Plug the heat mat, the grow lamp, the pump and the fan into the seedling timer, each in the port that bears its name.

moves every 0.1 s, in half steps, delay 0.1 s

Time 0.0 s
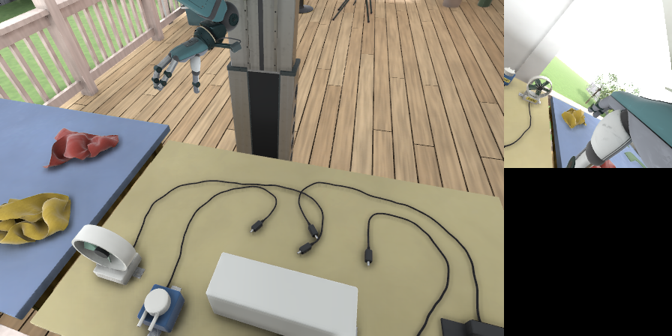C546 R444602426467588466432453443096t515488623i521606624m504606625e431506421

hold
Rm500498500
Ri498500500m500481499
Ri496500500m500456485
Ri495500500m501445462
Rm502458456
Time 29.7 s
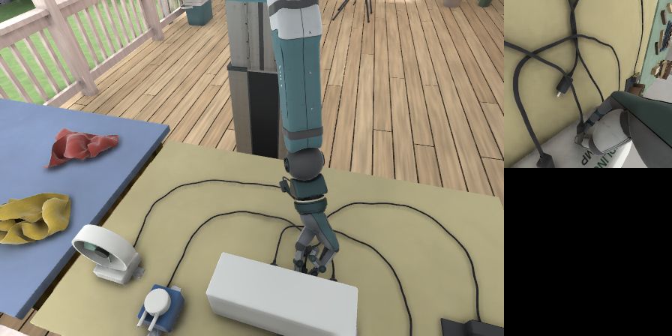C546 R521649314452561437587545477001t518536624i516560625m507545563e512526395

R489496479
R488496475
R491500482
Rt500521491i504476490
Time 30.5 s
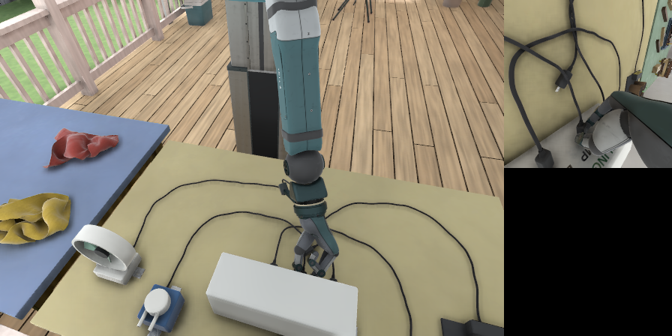C546 R520649312452561437586545477001t518537624i515561625m507545563e511527395

R496498500
R496496502
R496496502t500521491i505475489
hold
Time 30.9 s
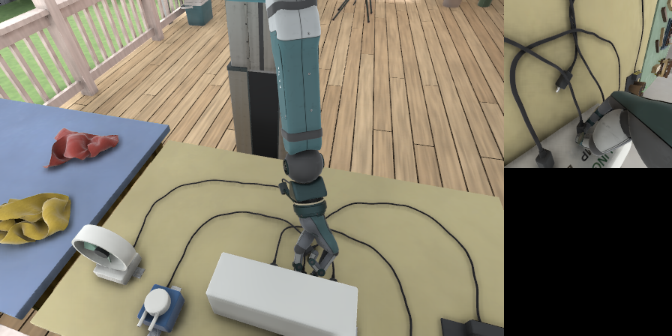C546 R520649313452561437587544477001t517537624i515561625m507545563e511526395

hold
R495498498t500511497i503487496
Rt501500500i500499500
R494496496t500498500i500502500
R495496498t500496500i499504500
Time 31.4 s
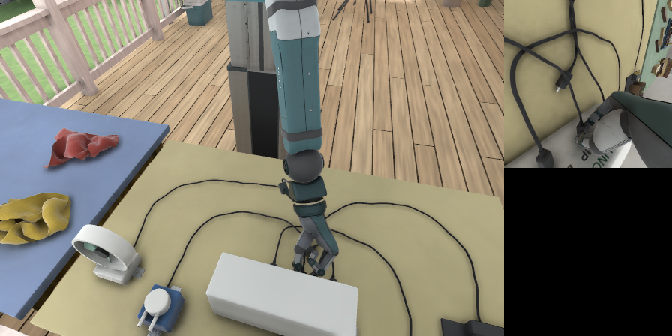C546 R520648313452561437587544477004t517536624i515563626m507545563e511526395

R503490507t499492500i500505499m500500502
R512484519500498500500i500504499m500500504
R517478525499496498500t499495500m500499507
R519478531497500497500i500499500m500500506
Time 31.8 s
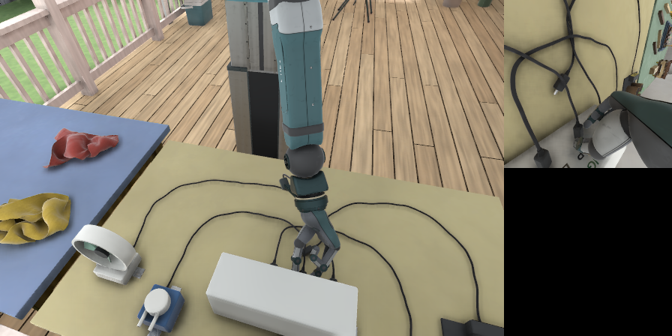C546 R522645316453561436587544478013t516529624i515568625m507545567e512521395

R522484554491508484500m500500503
R526492578483516470500t499499500m500500502
R527506593480520461500m499500502
R525516591479520459500
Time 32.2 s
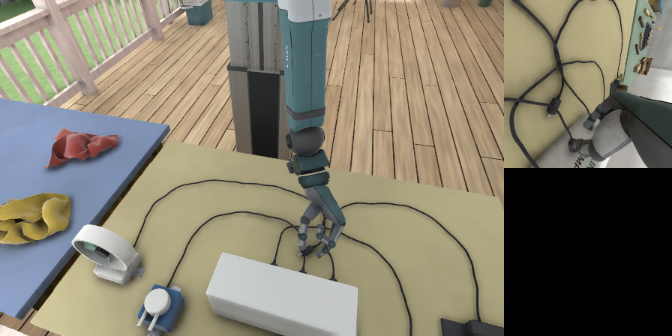C546 R528644331458562434591524465013t515528624i515567625m507544571e517516396

R517520573484514466500m500500502
R512518549490508476500m500500502
R506512526495504489500
R501506508
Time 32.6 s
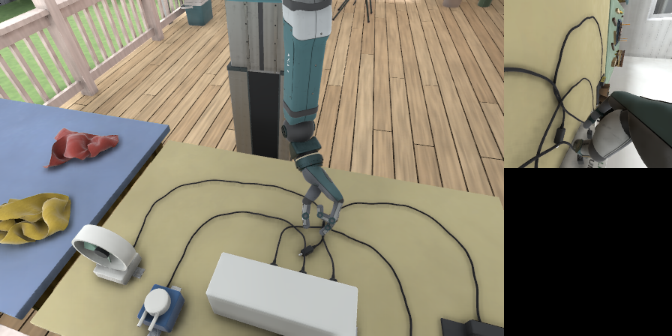C546 R531647342465564431590504457013t515527624i515567625m506544573e520522397

Rm500499501
hold
R500502500t500496500i500503500
R503512501
R503522503
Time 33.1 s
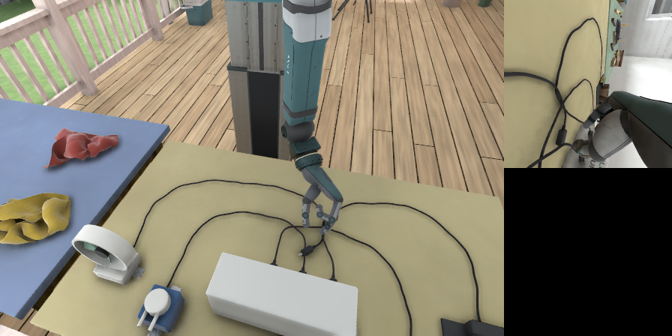C546 R531648342465564431590504457015t515526624i516568625m506543574e520523397

R503532501
R499536498
R497532493500502500500
R495522487
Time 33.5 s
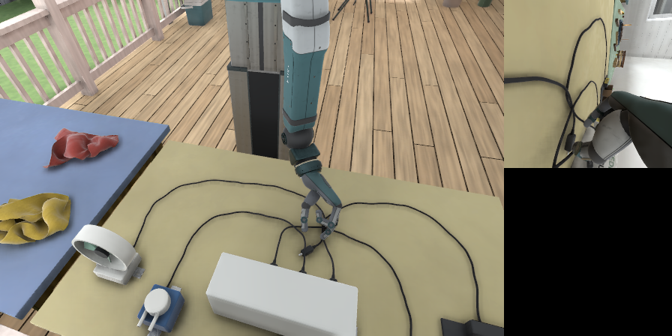C546 R531655342465564432590504457018t515524624i516570625m506543574e519530398

R492516482500504500500
R488512477
R488508477500504500500
R489506479500504500500
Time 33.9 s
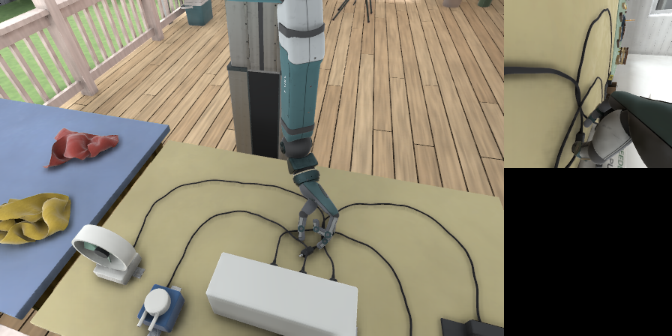C546 R529658338463564432589504455018t515523624i516570625m506543574e517534398

R491504482500504500500
R492504486t499501501
R495502493i499500500
hold
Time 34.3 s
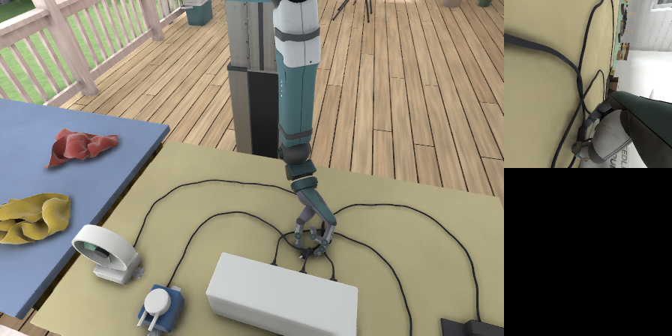C546 R527659335462564433588504453018t515523625i516570625m506543574e515535398

hold
hold
R502500495
R503498490t499501499
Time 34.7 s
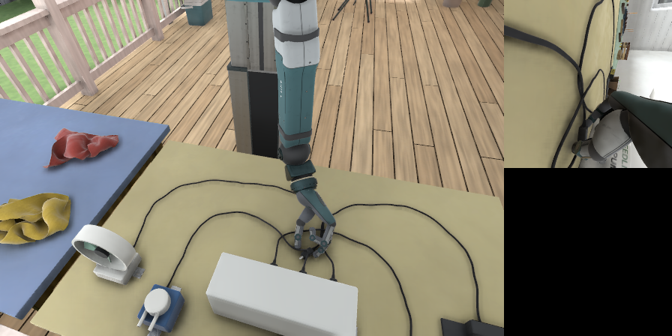C546 R527659334462564433588504453018t515524625i515570625m506543574e515535398

R502498488
R497500488499502498500
hold
R499500498500500500500
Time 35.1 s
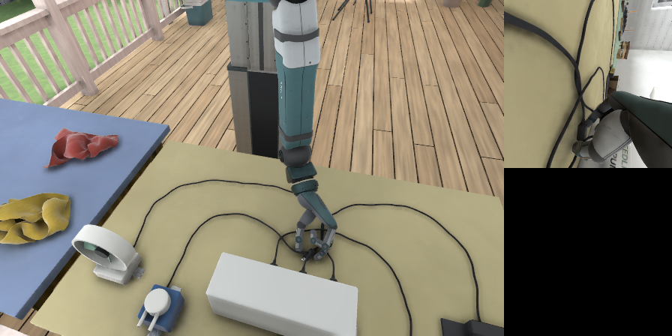C546 R527659332462564433588503452017t515524624i515570625m506543574e515536398

hold
Rt500499500
Rt500505500i500495500
Rt500505500
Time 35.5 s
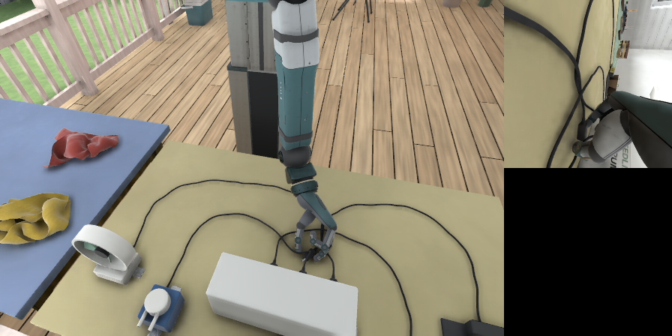C546 R527659332462564433588503452018t515524624i515569625m506543574e515536398

Ri500495500
Rt500504500i501495500
Rt500504500i501495500
Rt500504500i500499500
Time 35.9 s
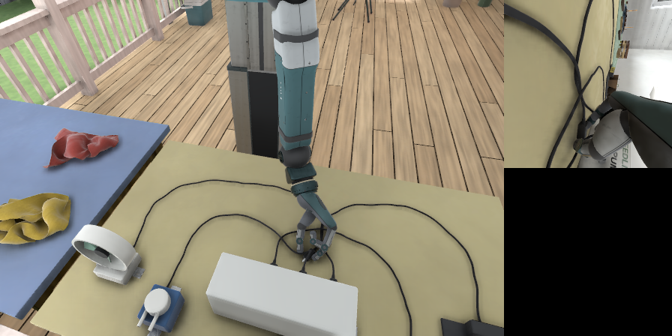C546 R527659332462564433588503452010t515529624i515564626m506543574e515536398

Rt500505500i500501500
Rt500505500
Rt500506500
Rt500506500
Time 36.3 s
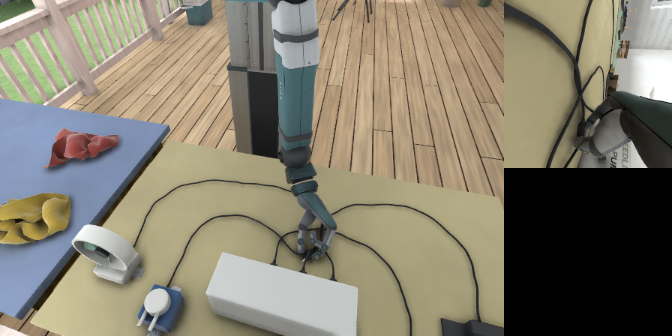C546 R527659332462564433588503452007t516533625i515565626m506543574e515536398

Rt500506500
Rt500507499
hold
Rt500511496i501488497m500500499
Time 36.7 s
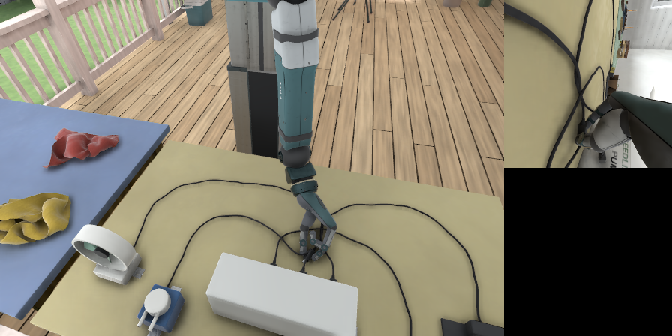C546 R527659332462564433588503452002t516538625i515566626m506543574e515536398

Rt501519492i503479493m500500497
Rt502526488i504473489
Rm500500497
Rt503525489i505475490m500500497
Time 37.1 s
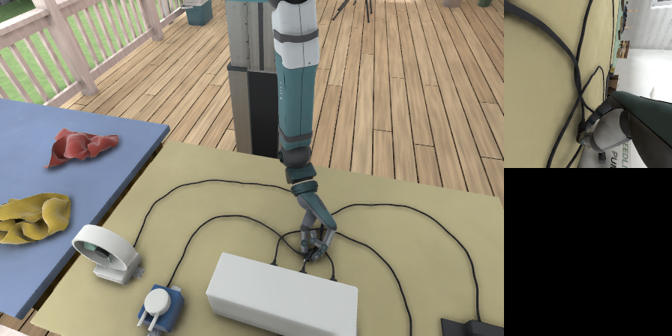C546 R527659332462564433588503452000t515540624i515563625m506543572e515536398

Rm500500497
Rm500500497
hold
Rt506522490m500500497
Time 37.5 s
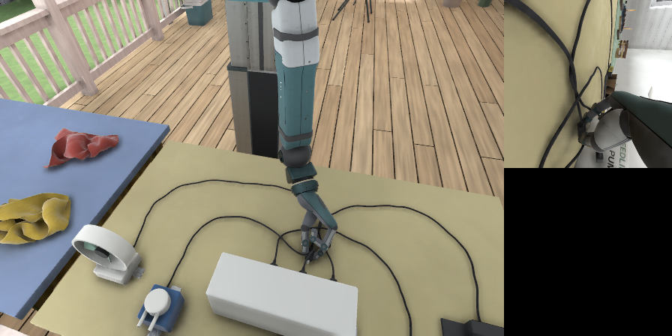C546 R527658331462563433588502452000t511542623i525561625m506543568e515535398

hold
Rm500500497
hold
hold
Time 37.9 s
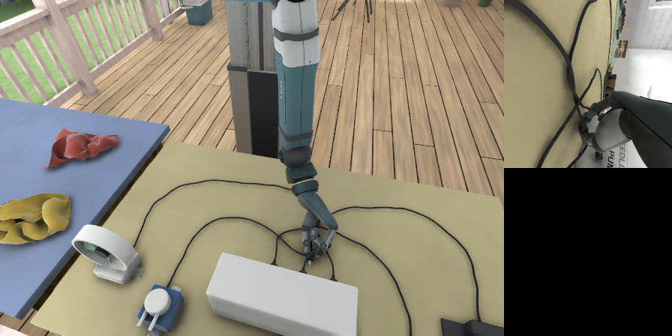C546 R527658331462563433588502452000t507544622i525560625m506543565e515535398

R497514514505498502500t510516494i494482493m500501498
R499516524506498504500t510514495i494484494
R503512533506496504500t510513496i495485495m500501499
R510506535503496503500t510513495
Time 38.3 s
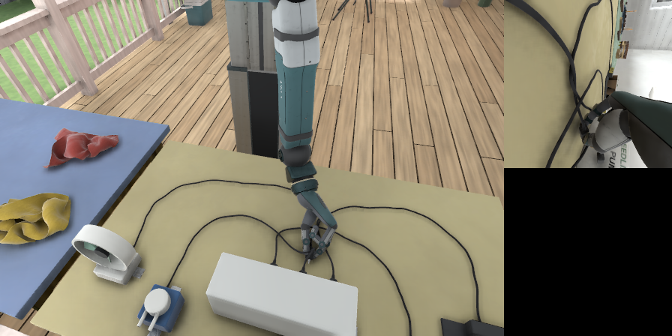C546 R527659334462564433588504453000t507542623i519562626m506544563e516535398

R511504532503496501500t509514495i500484494
R510504528503496501500
R506504519t507515495i501485495
hold
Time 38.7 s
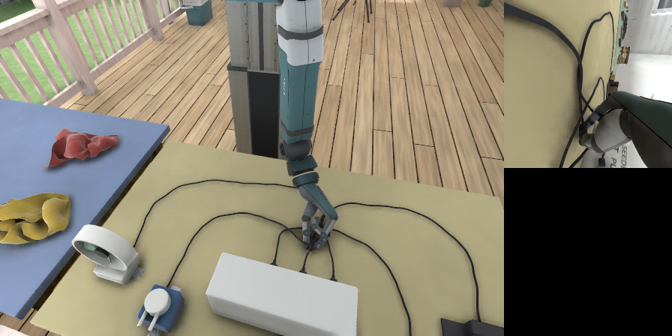C546 R529659340463564433590505456000t510539624i516563625m506545563e518534399

hold
hold
R506490508500498500500t506519493i503482494
R511474515t506520493
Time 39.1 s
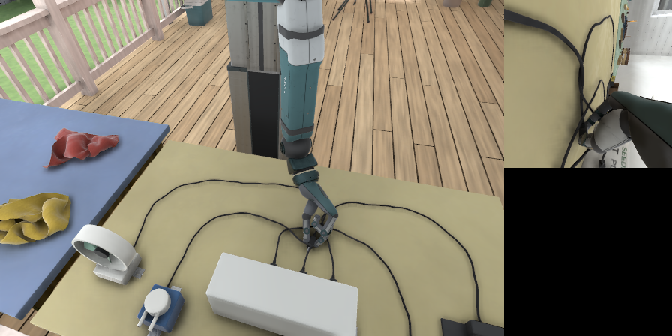C546 R529659341463565433590505456000t511539624i515563625m506545563e518533398

R507450512500498500500i503481494
R494434507502498504500i503481493
R466446497505496517500
R437468485510494529500
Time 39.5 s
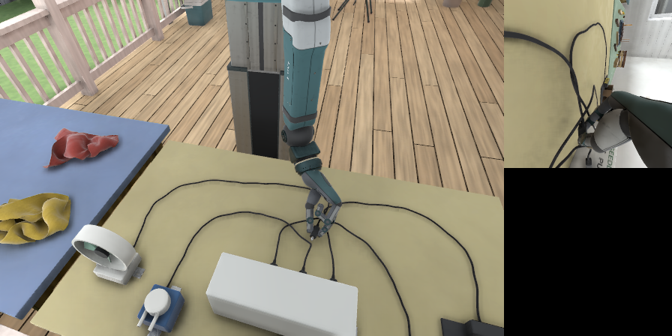C546 R530648343463564433590508458000t512539624i516563626m506545563e518520396

R422484478512492534500
R415490477515490537500
R411494478517488536500
R411496478516488534500
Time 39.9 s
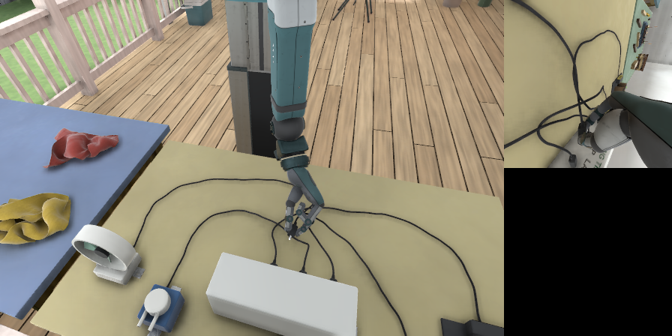C546 R513644338452559436587535466000t512539624i517562626m506545563e508513394

R414500475517488530500
R418504469517488525500
R438516465514492518500
R461526464508498508500
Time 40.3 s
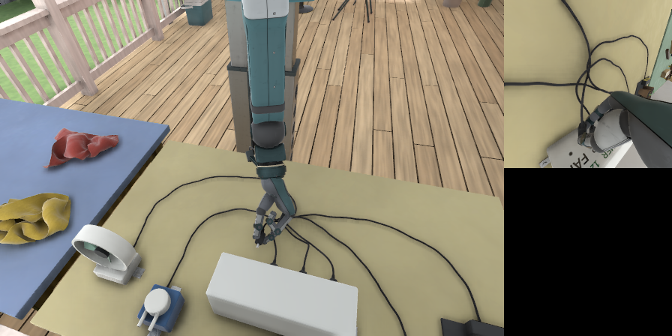C546 R495645333445556438580556479000t512539624i517562626m506545563e499513392

R480526472
R491518482
R497508493500500500500
hold
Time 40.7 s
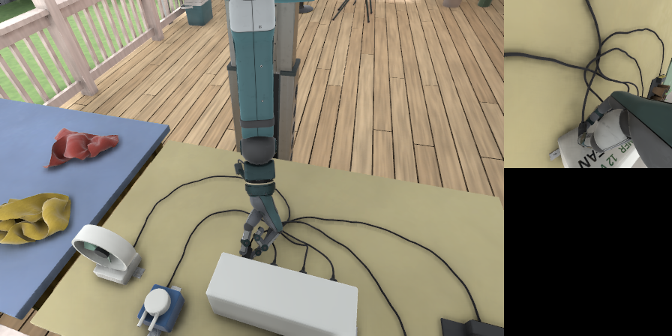C546 R491650327444556439579558481000t512539624i517562626m506545563e497518393

R502500499
hold
hold
R497498493492498501500
R495496487486498502500
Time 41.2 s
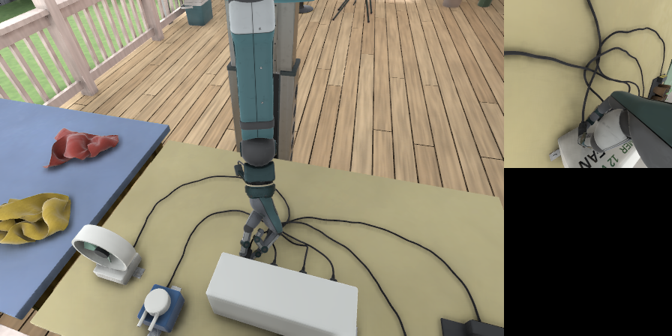C546 R491649326444554437579558480000t512539624i517562626m506545563e497519393

R497496488
R498498490496500500500
R498500490
R496500491498500501500
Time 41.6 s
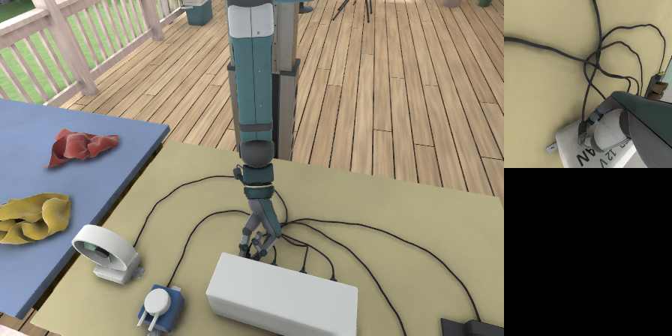C546 R490649324444551435579557477000t513539624i517562626m506545563e497520393

hold
R498500494
hold
hold
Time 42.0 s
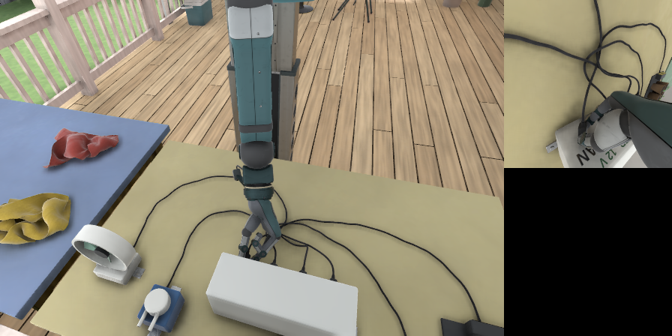C546 R490649324444550434579558477000t513539624i517562626m506545563e497521393

R496498491t504521492i502480493
R493496483t504522491i502479492
R490496480500502500500
R489496479
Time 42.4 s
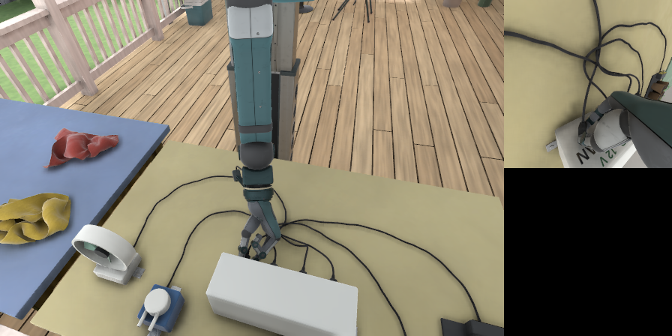C546 R490649322444551435578558477000t513539624i516563626m506545563e496521393

hold
hold
hold
R496496491
R496496495
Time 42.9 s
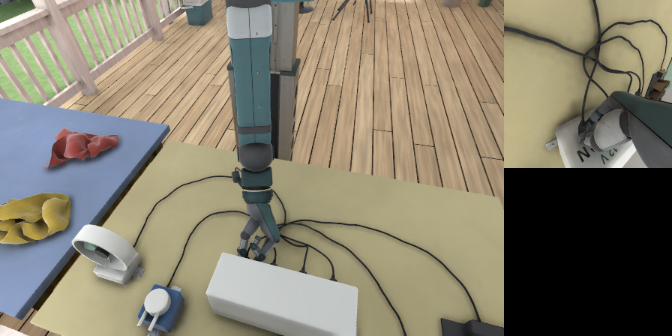C546 R489649322443551435578558477000t513540624i515563626m506545563e496521393

R497496499t502521492i504477492
R498496501
hold
hold
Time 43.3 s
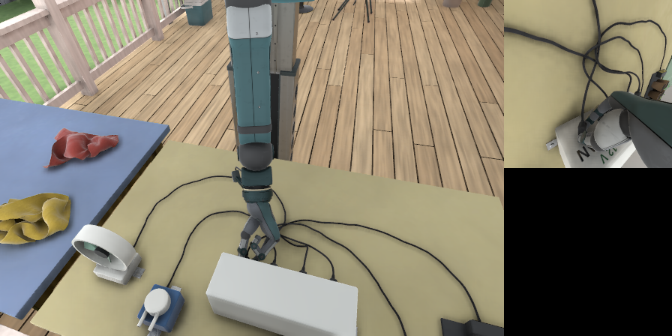C546 R489648322443551435578557477000t513541624i518564626m506545563e496521393

hold
Rt501510496i500488496
R497498497t500499500i499500500
Rt500498500i500502500
Rt500496500i501504500
R505494507500498500500t500487500i500506499m500499503
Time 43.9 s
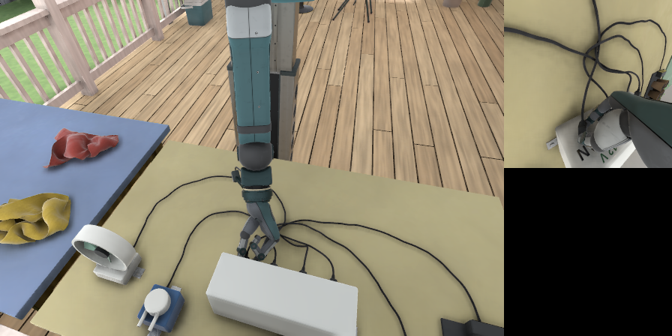C546 R489648322443551435578557476003t513539624i518568626m506545563e496521393

R514486518t501488500i498505499m500499506
R521480524500496500500t502491500i498503499
R521476524500496500500i498497500m500500506
R519464535500496500500t501499500i499495500m500500506
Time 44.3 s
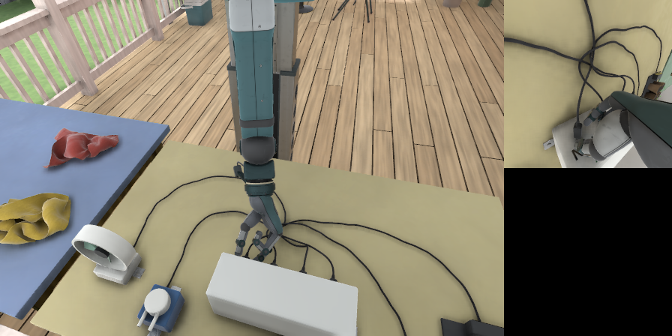C546 R492645326445551434579557478016t514527624i516572625m506543568e498515392

R517448547500496500500
R518434553500496500500i500497500
R516432554500496500500
R512446545500496500500m500500501
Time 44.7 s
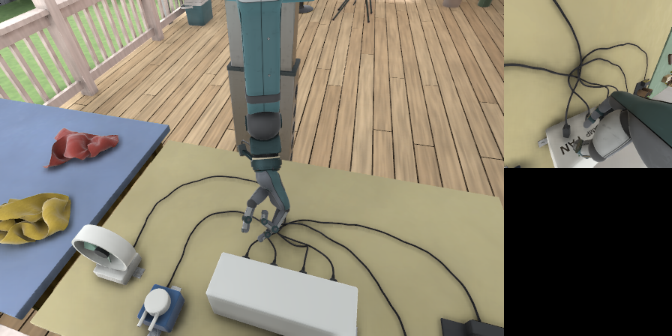C546 R497633336447551432580557481014t515527624i515567626m506543573e501499394

R506464530
R502484514
R499496503
hold
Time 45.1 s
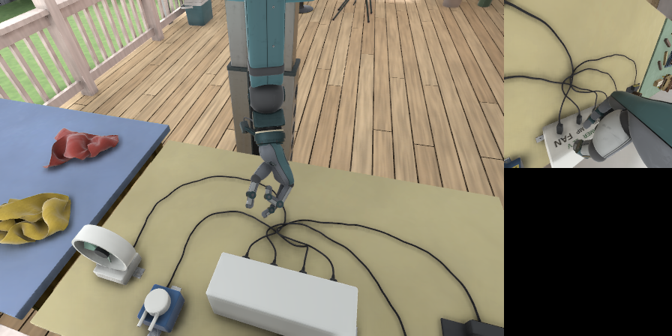C546 R498626341448551431580557482014t515527624i515567626m507543574e502494395

hold
hold
hold
hold
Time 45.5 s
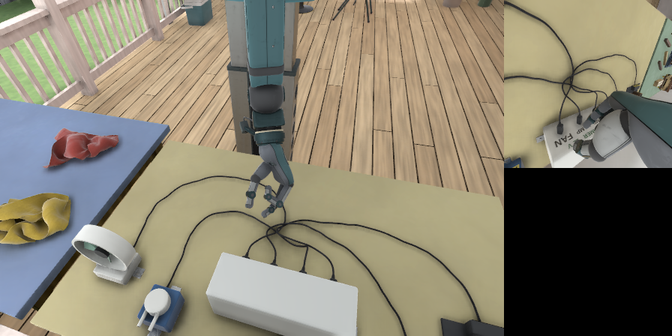C546 R498626341448551431580557482014t515527624i515567626m507543574e502494395

hold
hold
hold
hold
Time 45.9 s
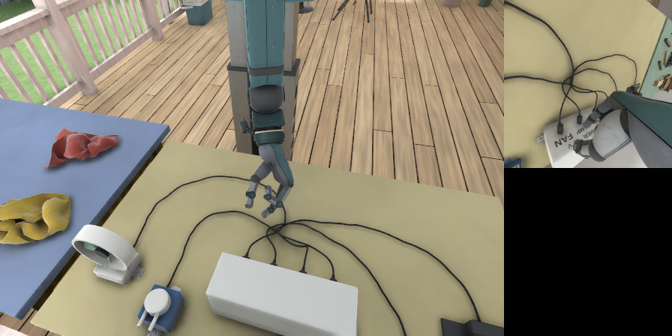C546 R498626341448551431580557482014t515527624i515567626m507543574e502494395

done
